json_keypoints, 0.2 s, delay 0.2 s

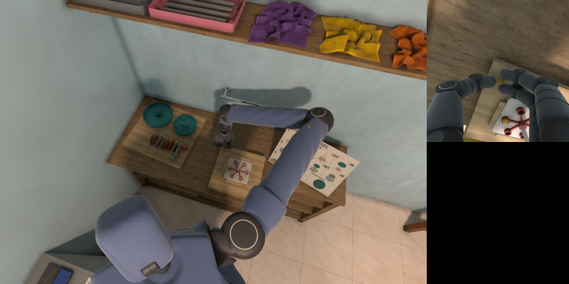R 650 -377 90, 2 -1 -100, -26 -97 1, 3, tips 0 -14 158, 15 11 160, -15 12 160. Base. Camera 25 -134 1371, 46 -13 -88, -27 -96 0
{"arm": {"points": [648.1, -375.7, 209.9, 653.2, -366.0, 89.8, 647.3, -388.5, 90.0], "thumb": [0.0, -14.4, 158.1], "index": [15.2, 11.2, 160.2], "middle": [-15.2, 11.6, 159.6]}, "base": [0.0, 0.0, 0.000]}

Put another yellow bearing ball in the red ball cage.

{"arm": {"points": [552.9, -406.6, 226.5, 556.0, -398.3, 106.4, 551.8, -418.5, 106.7], "thumb": [0.0, -13.6, 157.7], "index": [15.2, 10.6, 159.1], "middle": [-15.2, 10.8, 159.2]}}
